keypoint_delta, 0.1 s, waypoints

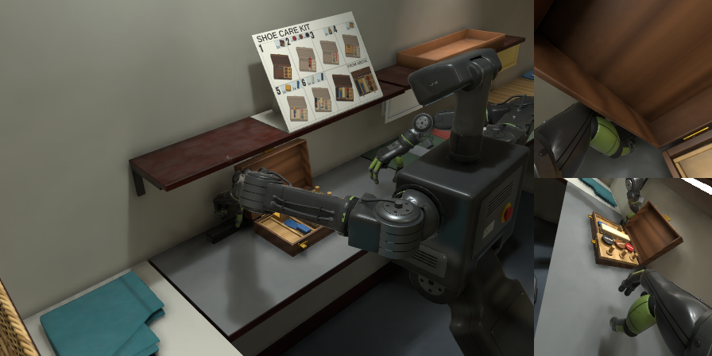R 353 824 1443, -9 100 -1, -99 -10 -8, 50, tips 15 14 124, 24 79 125, 7 79 125, -10 40 66, -22 38 59. L -174 866 1312, -10 99 2, 67 8 -74, 50, tips 15 -14 124, 24 -79 125, 7 -80 125, -10 -40 66, -21 -39 60. Base. Camera 913, -3 48 88, 100 6 0

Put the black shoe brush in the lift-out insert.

R501500501503501500495500499t500500500i500500500m500500500r500500500l500500500 L502509502502500496495499502t500501500i500500500m500500500r500500500l500500500 B501500500
